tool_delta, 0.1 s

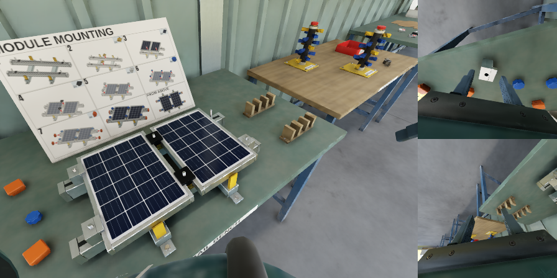R 407 245 270, 8 86 50, -99 1 13, 60. L -668 453 72, 29 96 3, -15 1 99, 56. Base. Head 8 43. Camera 507, 0 68 73, 100 0 0

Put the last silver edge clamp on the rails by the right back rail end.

R500500500 L502500510500500500500
